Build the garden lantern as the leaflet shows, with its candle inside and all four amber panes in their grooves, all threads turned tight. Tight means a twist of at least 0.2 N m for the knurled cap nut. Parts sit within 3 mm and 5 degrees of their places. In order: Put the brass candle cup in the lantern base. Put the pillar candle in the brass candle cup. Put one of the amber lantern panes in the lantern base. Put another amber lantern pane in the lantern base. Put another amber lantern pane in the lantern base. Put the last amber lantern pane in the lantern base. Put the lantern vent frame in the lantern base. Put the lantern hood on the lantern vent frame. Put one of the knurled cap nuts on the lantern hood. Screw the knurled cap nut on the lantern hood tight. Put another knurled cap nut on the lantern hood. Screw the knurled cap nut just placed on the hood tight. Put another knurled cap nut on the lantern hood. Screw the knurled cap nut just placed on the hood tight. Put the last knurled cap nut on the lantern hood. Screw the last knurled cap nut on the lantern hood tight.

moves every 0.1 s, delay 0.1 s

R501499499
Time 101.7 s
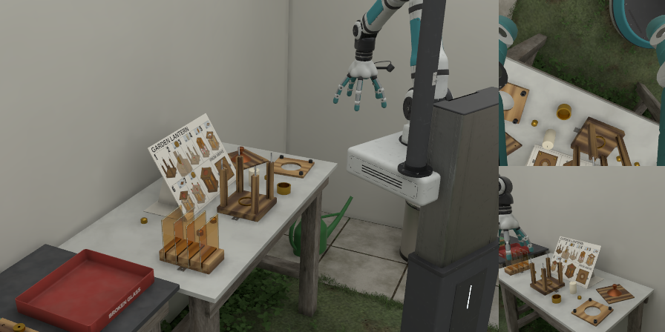C524 R598661771500600500419500441158t500410647i585472647m553573647r447573647l415472647e619546685

B502499502
B508497507
B516494514
B523492522
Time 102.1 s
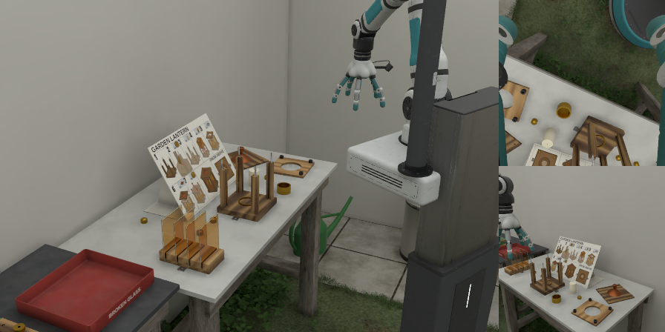C524 R596660772500600500420500440158t500410647i585472647m553573647r447573647l415472647e618546687

B530490529
B537487534
B542485539
B546485543
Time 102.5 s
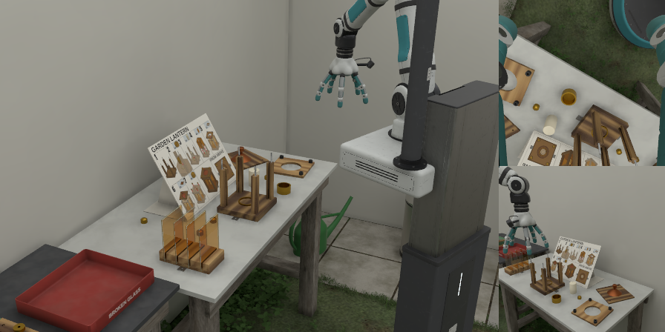C524 R580661782500600500426500433158t500410647i585472647m553573647r447573647l415472647e611546698

B550484546
B552483548
B552483549
B551483548
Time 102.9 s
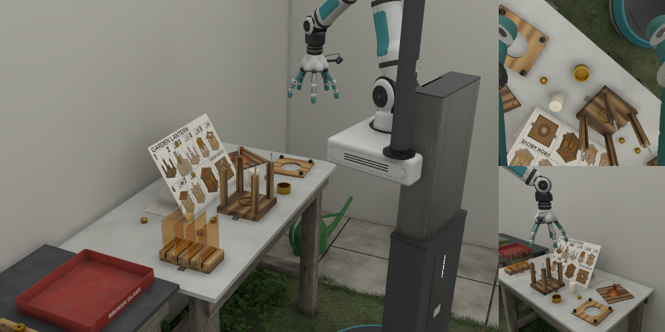C524 R554661795500600500436500423158t500410647i585472647m553573647r447573647l415472647e597546715

B550484547
B547485544
B542486540
B537487535
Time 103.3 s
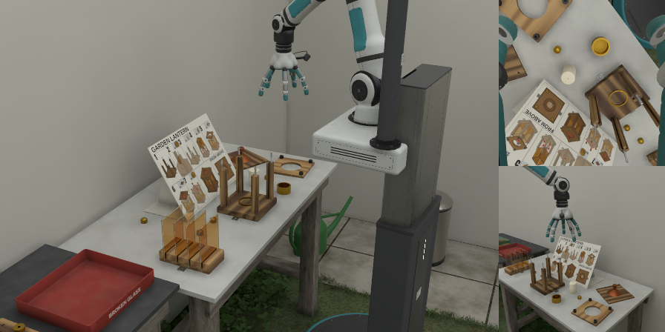C524 R527661804500600500447500415158t500410647i585472647m553573647r447573647l415472647e580546731

B531489529
B524491523
B517494516
B509497508
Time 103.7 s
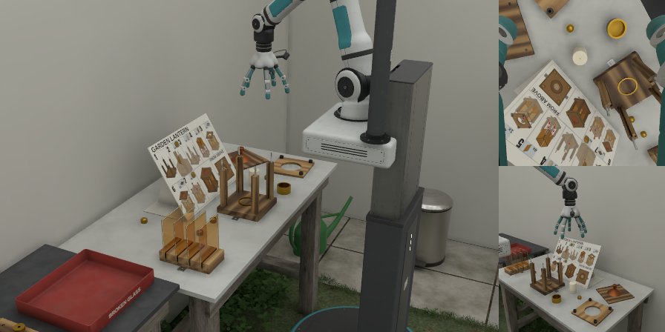C524 R510661807500600500454500411158t500410647i585472647m553573647r447573647l415472647e568546739

hold
hold
hold
hold
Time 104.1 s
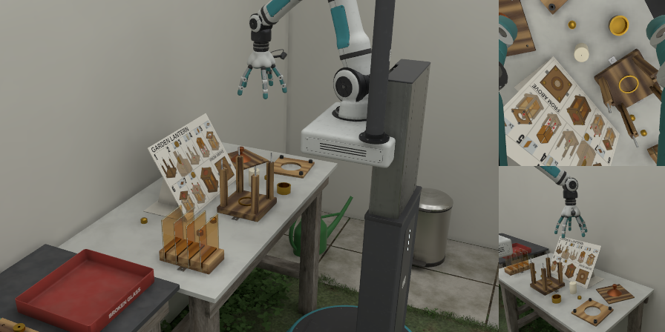C524 R509661807500600500455500411158t500410647i585472647m553573647r447573647l415472647e566546740

hold
hold
hold
hold
R507511495500505500500t500503500i497501500m498497500r502497500l503501500
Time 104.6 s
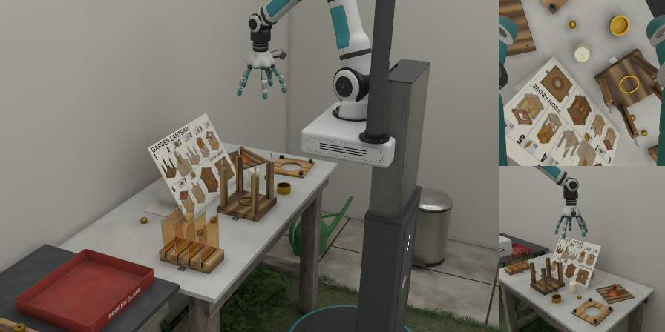C524 R509661807500600500455500411158t500410647i585472647m553573647r447573647l415472647e566546741

R513523490500511500500t500507500i493502500m496494500r504494500l507502500
R517533487500515500500t500510500i491503500m494492500r506492500l509503500
R520538485500517501500t500511500i490503500m494492500r506492500l510503500
R521540483500518501500t500509500i490503500m494492500r506492500l510503500
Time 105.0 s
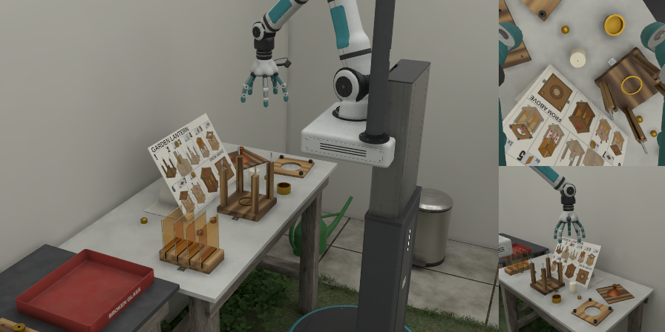C524 R513670803500600500443500418150t500417647i579474647m549567647r451567647l421474647e566546741

R521540483501518500500t500506500i490503500m494491500r506491500l510503500
R521541483501518500500t500505500i490504500m494491500r506491500l510504500
R522541483500518500500t500505500i490504500m494491500r506491500l510504500
R522541483500518500500t500506500i490504500m493491500r507491500l510504500
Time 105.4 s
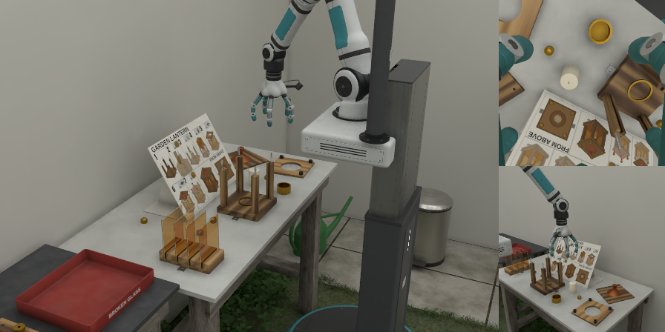C524 R522688796500600500423500436126t500427647i567478647m541557647r459557647l433478647e564548745

R521541484500518500500t500507500i489503500m493491500r507491500l511503500
R518543486500516500500t500508500i489503500m493491500r507491500l511503500
R514546488500512500500t500509500i489503500m493491500r507491500l511503500
R508549493500506500500t500509500i496501500m497496500r503496500l504502500
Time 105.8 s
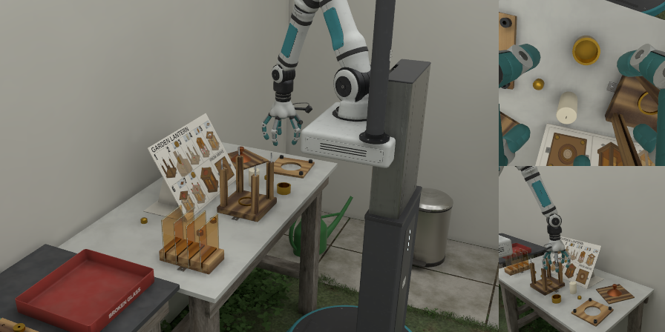C524 R530706789500600500409500459104t500435647i555482647m534546647r466546647l445482647e558553753

R503551498t500509500i495502500m497496500r503496500l505502500
R501551500t500509500
R501548500t500505500
R501539500t500505500
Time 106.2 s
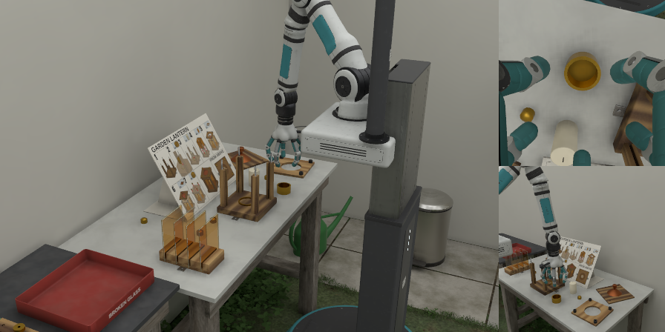C524 R532729788500600499407500464087t500446647i548484647m530541647r470541647l452485647e546567769

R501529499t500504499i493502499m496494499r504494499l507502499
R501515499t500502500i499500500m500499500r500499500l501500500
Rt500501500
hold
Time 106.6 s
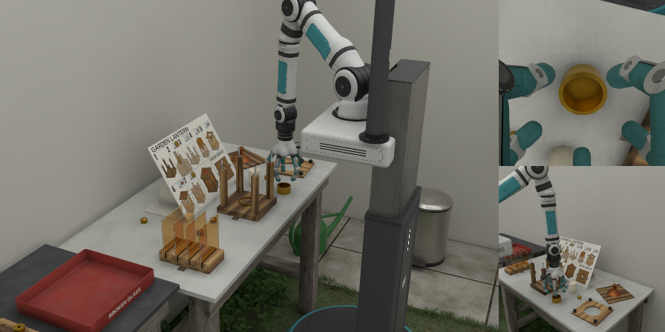C524 R532742788500600500407500464078t500451647i544486647m527537647r473537647l456486647e541579777

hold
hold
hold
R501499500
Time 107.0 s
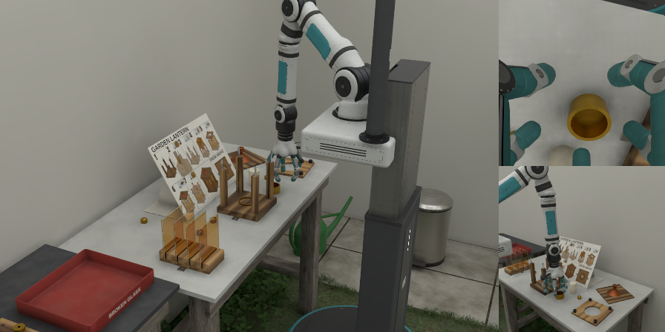C524 R532742788500600500407500464081t500451647i546485647m529539647r471539647l454485647e541579777

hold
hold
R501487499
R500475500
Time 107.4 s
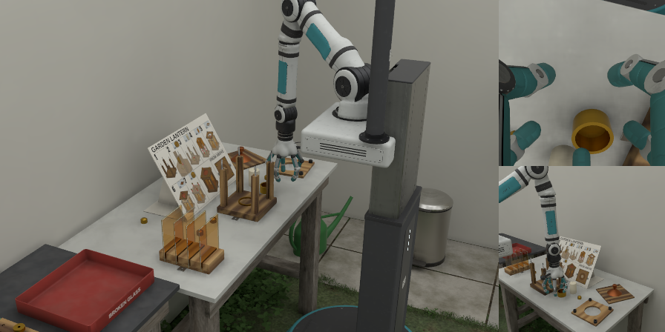C524 R532742788500600500407500464081t500451647i546485647m529539647r471539647l454485647e541578777

R493467500
R484467500500501500500
R471481501
R462499503
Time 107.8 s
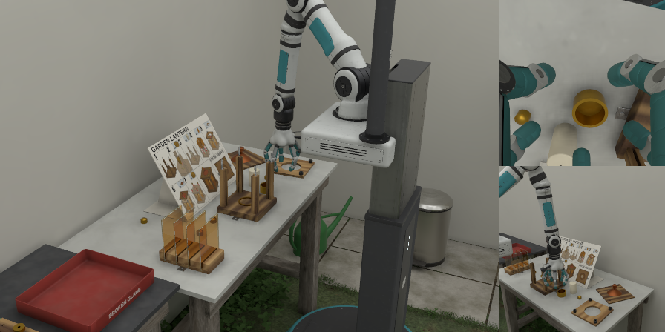C524 R529730788500600500407500464081t500451647i546485647m529539647r471539647l454485647e544568768

R467518502
R479529502
R491530501500500501500
R498524500
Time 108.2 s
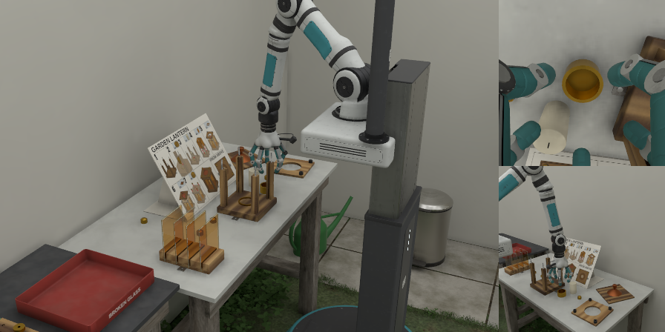C524 R515735789501600500407501465081t500451647i546485647m529539647r471539647l454485647e535575768

R502513499
hold
hold
hold
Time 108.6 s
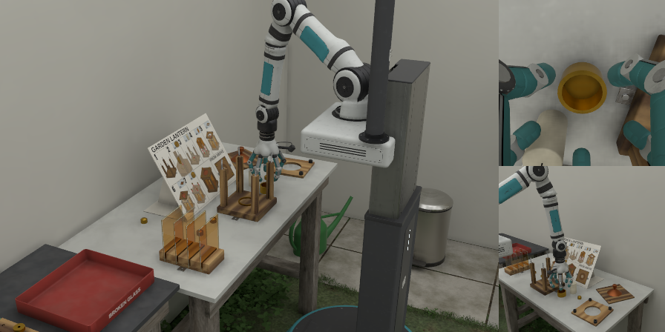C524 R514742789500600500406500465081t500451647i546485647m529539647r471539647l454485647e532581771

R500508500t500502500i498501500m498498500r502498500l502501500
R500517500i499500500m499499500r501499500l501500500
R500523500t500509498i488504497m492490497r508490497l512504497
R500525500t500502500i498501500m499499500r501499500l502501500
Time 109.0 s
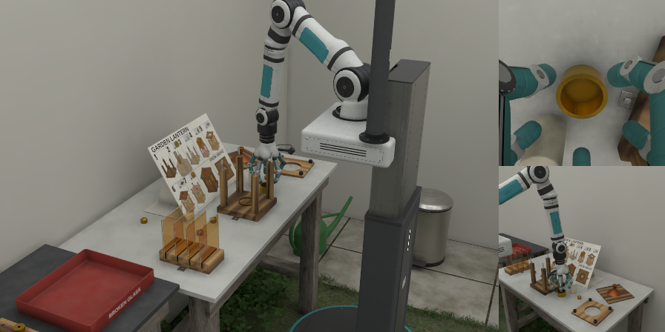C524 R514746789500600500406500465079t500452647i545485647m528538647r472538647l455485647e531584773

R501521500t500504499i495502499m497496499r503496499l505502499
R501515500t500499501i503499501m502502501r498502501l497499501
R501508499
R501502499
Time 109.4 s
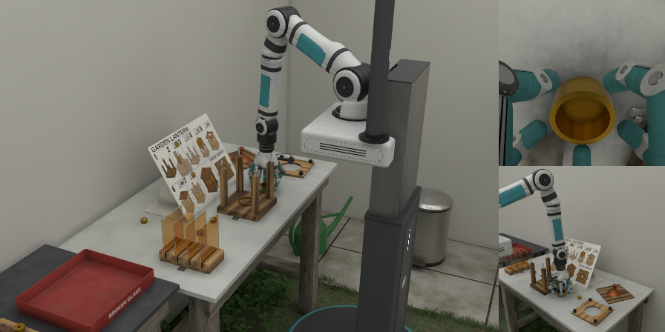C524 R514755789500600500407500464069t500457646i540487646m525534646r475534646l460487646e528592776

hold
hold
R501499500500499500500t500502500i498500500m499499500r501499500l502500500
Rt500506500i495502500m497496500r503496500l505501500
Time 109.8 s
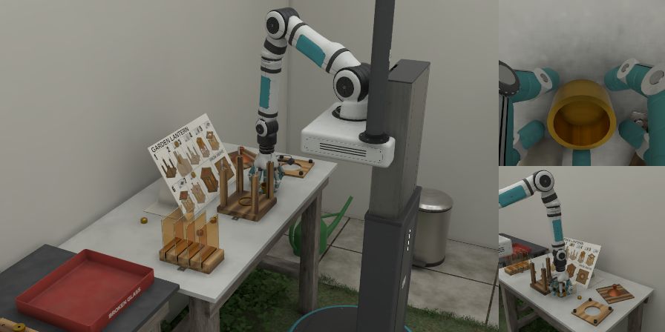C524 R514756789500600500407500464071t500456647i542486647m526535647r474535647l458487647e527593776

Rt500509500i492503500m495493500r505493500l508503500
Rt500511500i490503500m493491500r507491500l510504500
Rt500511500i489504500m493491500r507491500l511504500
Rt500501500i495501500m497496500r503496500l505501500
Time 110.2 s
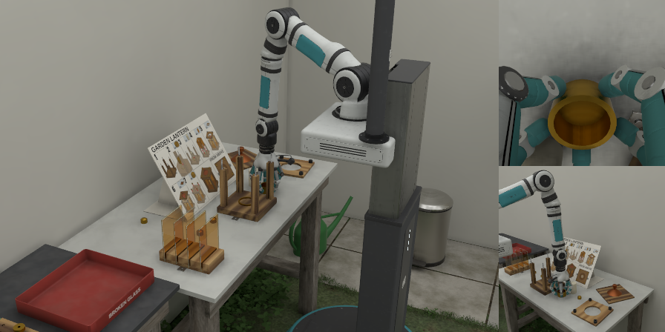C524 R514756789500600500407500464054t500466647i534489647m521528647r479528647l466489647e527593776

Rt500502499i498500499m499498499r501499499l501500499
Rt500507497i492502497m495493497r505494497l506502497
Rt500512496i487504495m492489495r508489495l512504495
Rt500514495i483505493m490486493r510486493l516505494
R501492500
R501480500
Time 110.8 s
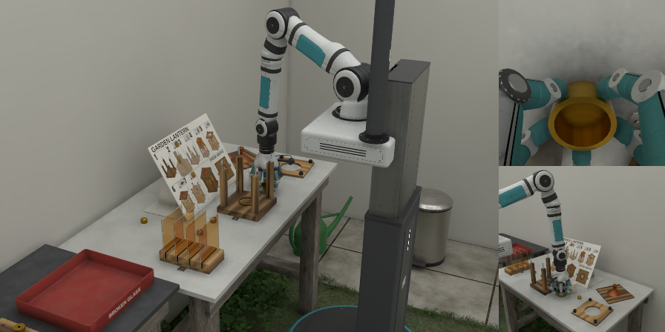C524 R514756789500600500407500464050t500467647i532490647m520527647r481526647l469490646e527593776

R501465500
R501454499
R501448499
R500447499
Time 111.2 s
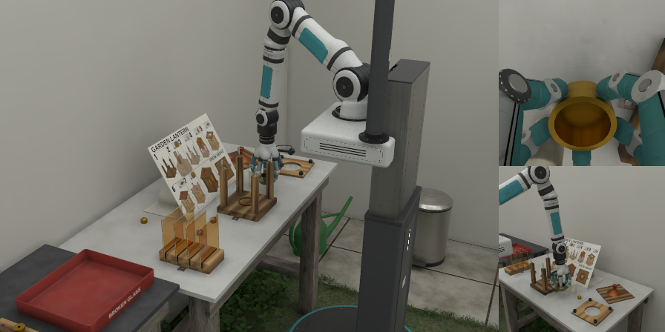C524 R514743789500600500407500464050t500467647i532490647m519527647r481526646l469490646e532581771

R500447500500501500500
R501447500
R498449494500501500500
R492453484500502500500
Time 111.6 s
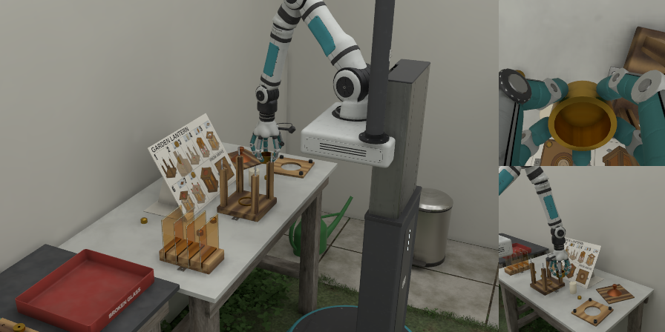C524 R514720789500600501407500464050t500467647i532490647m519527647r481526646l469490646e543563760

R485463472500504500500
R479476462499506500500
R476489457499507500500
R476499455499508500500
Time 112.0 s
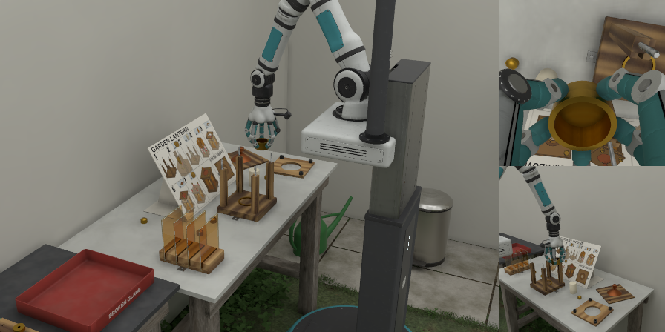C524 R508704778500600501405500470050t500467647i532490647m519527647r481526646l469490646e549553746

R476507456500508500500
R477515459500507500500
R483526469499505500500
R492538484499503501500
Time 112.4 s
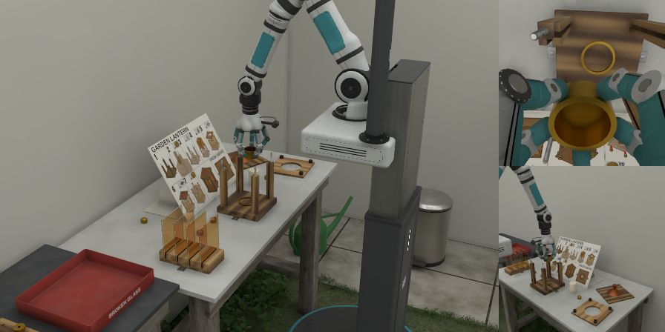C524 R497707759500600501402501481050t500467647i532490647m519527647r481526646l469490646e542555738

R498541495
R501534500
R502522500
R502509500
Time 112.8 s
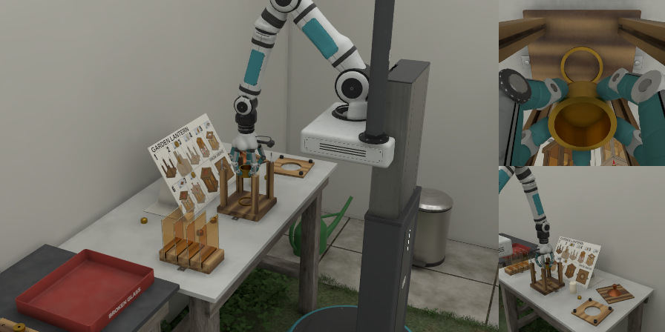C524 R495723754500600501401500484050t500467647i532490647m519527647r481526646l469490646e529565741

hold
R501498501
Ri484504493m491486493r510488494l514505494
hold
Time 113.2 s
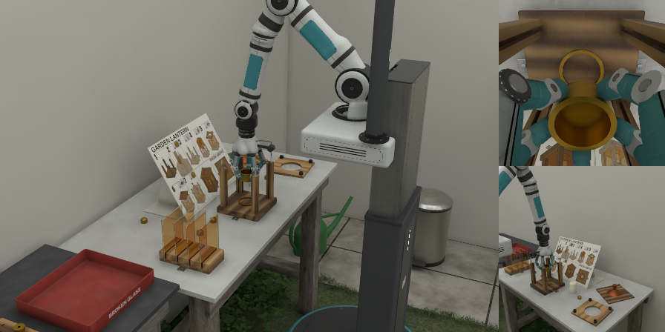C524 R495725754500600501401500484050t500467647i532490647m519527647r481526646l469490646e527567742

hold
hold
R502499501
hold
hold
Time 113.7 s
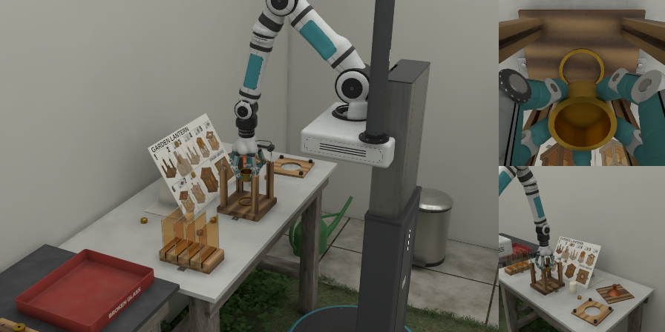C524 R495725754500600501401500484050t500467647i532490647m520527647r481526646l469490646e527567742

hold
R501511500
R502525500
R502535501499500499500
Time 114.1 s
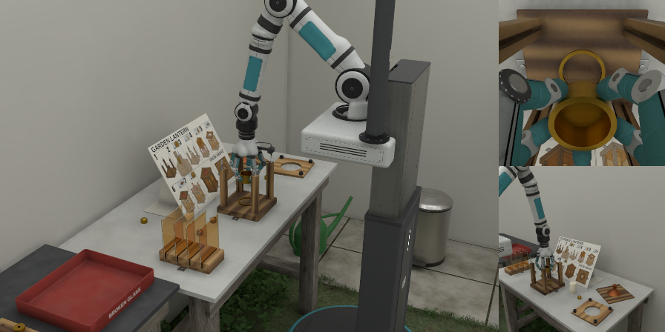C524 R495729754500600501401500484050t500467647i532490646m520527647r481526646l469490646e525568742

R501537501
R502532500
R502523500
R501511500
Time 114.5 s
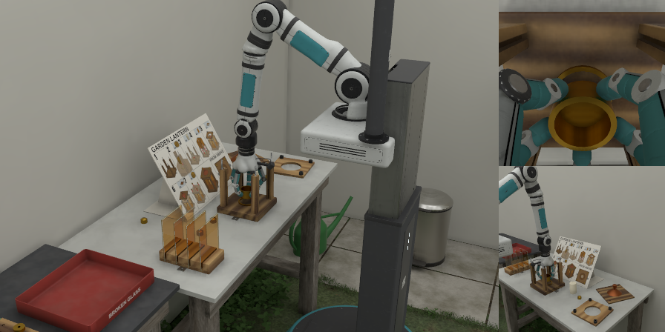C524 R495744755501600500401501483050t500467647i532490646m520527647r481526646l469490646e516581747

R502502500
Rl514503495
hold
R501499501
R501500501
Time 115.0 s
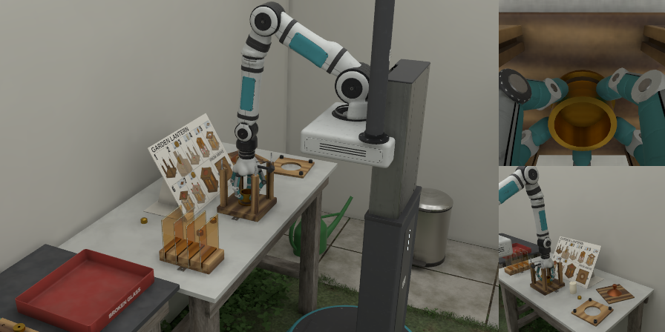C524 R495746755501600500401500484050t500467647i532490646m520527646r481526646l469490646e514584747

R500502500500500501500
R500503500
R501504500
R502504501
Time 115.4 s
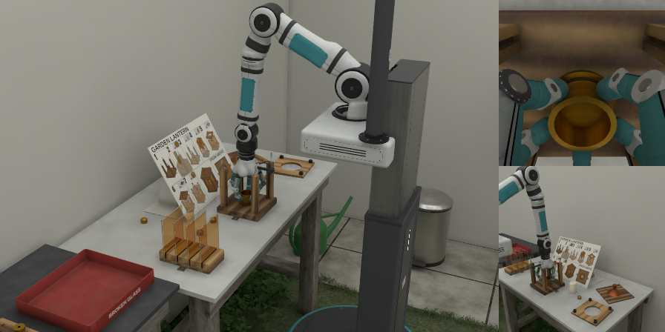C524 R495748755500600500401500484050t500467647i532490646m520527646r481526646l469490646e513585747

R502505501
R501503500
R501501500
R501499500
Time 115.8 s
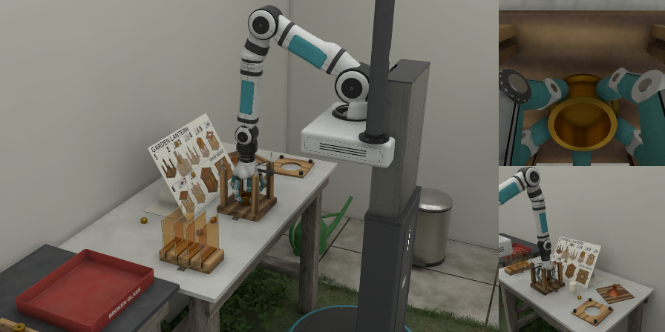C524 R495750755500600500401500484050t500467647i532490646m520527646r481526646l469490646e512587748

hold
hold
hold
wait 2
R501499500500501500500t500507497i492502497m496493497r505493497l507502497
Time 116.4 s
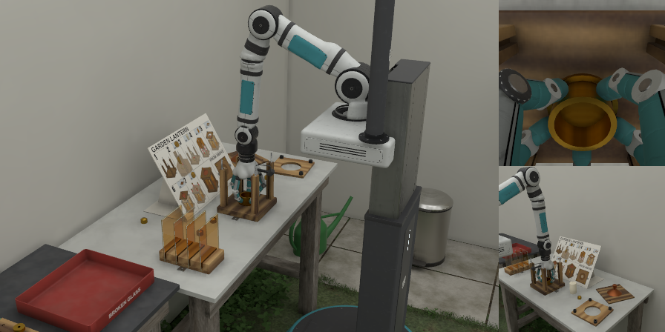C524 R495750755500600500401500484050t500467647i532490646m520527646r481526646l469490646e512587748

Rt500499500i499500500m500499500r500499500l501500500
Ri501500500m500501500r500501500l499500500
Rr500501500
Rt500499500m500501500r500501500l499500500
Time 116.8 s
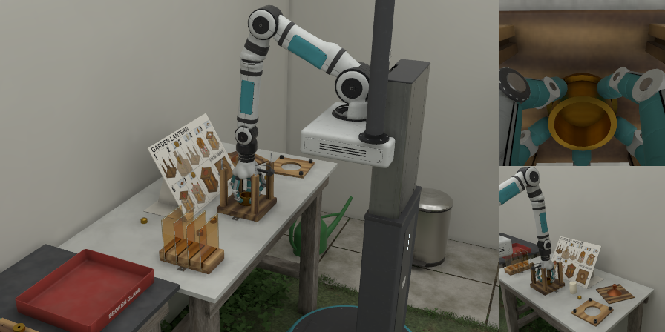C524 R495749755500600500401500484053t500465647i533489647m521528647r480527647l468490647e512587748

Ri501500500m501501500r499501500
Rt500495500i504498500m503504500r497504500l495498500
Rt500494500i506498500m504505500r496505500l494498500
Rt500496500i504498500m502503500r497504500l495498500
Ri501499500r499502500l498499500
